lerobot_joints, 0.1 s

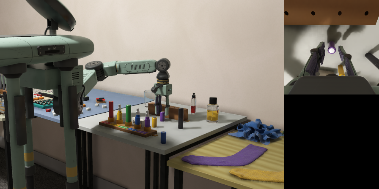R joints -30 105 84 94 75 95 119, 722 -173 54, 0 0 -100, -9 -100 0, 41. Torso joints 618. Base. Camera -848 -1199 512, 79 58 -19, 59 -80 0
{"j1.pos": -29.5, "j2.pos": 104.8, "j3.pos": 83.7, "j4.pos": 94.2, "j5.pos": 74.9, "j6.pos": 95.0, "j7.pos": 119.2, "grip.pos": 34, "t1.pos": 617.8, "forward.pos": 0.0, "left.pos": 0.0, "turn_left.pos": 0.0}

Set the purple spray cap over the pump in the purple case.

{"j1.pos": -29.6, "j2.pos": 104.0, "j3.pos": 84.6, "j4.pos": 95.0, "j5.pos": 75.8, "j6.pos": 94.1, "j7.pos": 118.8, "grip.pos": 35, "t1.pos": 617.9, "forward.pos": 0.1, "left.pos": 0.0, "turn_left.pos": 0.0}
